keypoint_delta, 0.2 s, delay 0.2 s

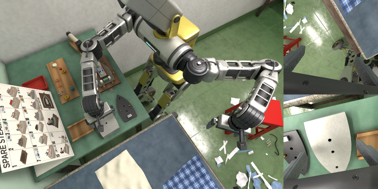R -205 782 235, 0 100 1, -85 0 -53, 110. L 347 716 161, 0 100 0, -95 0 30, 110. Base. Camera 863, -1 90 43, 100 1 0

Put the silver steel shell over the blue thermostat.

R499512502500500498500499498 L500500500
